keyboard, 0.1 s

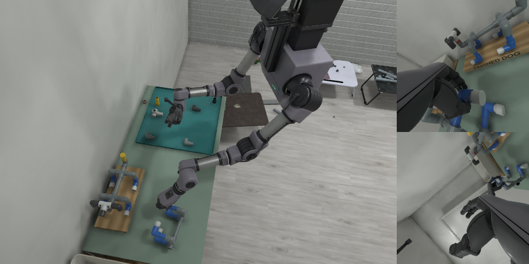R -100 1024 831, 11 -90 -43, -32 38 -87, 73, tips 15 3 124, 24 90 125, 5 91 125, -11 40 66, -27 38 60. L -119 1282 460, -2 99 -12, 93 6 36, 30, tips 13 -24 123, 22 -68 126, 5 -71 128, -12 -43 56, -28 -40 51. Base. Camera 1428, 2 82 57, 100 -3 0

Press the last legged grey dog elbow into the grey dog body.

L> r2 z2 thumb 0 2 0 index 0 -1 0 middle 0 -2 0
